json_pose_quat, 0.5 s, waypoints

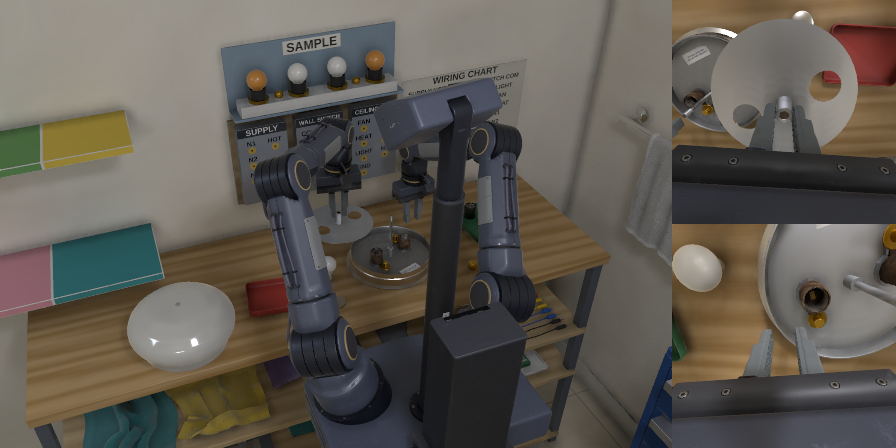R 565 -230 960, 1 0 -100, -11 99 0, 24. L 490 14 1089, 0 0 -100, 17 99 0, 17. Base. Camera -819 460 2042, 77 -26 -58, -34 -94 -3
{"right": {"position": [0.565, -0.230, 0.960], "rotation": [0.003, -0.057, 0.998, -0.001], "gripper": 0.024}, "left": {"position": [0.490, 0.014, 1.089], "rotation": [0.000, 0.086, 0.996, -0.001], "gripper": 0.017}, "base": [0.000, 0.000, 0.000]}

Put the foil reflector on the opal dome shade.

{"right": {"position": [0.568, -0.183, 0.963], "rotation": [0.003, -0.057, 0.998, 0.001]}, "left": {"position": [0.469, 0.136, 1.089], "rotation": [-0.001, 0.086, 0.996, 0.000], "gripper": 0.015}}
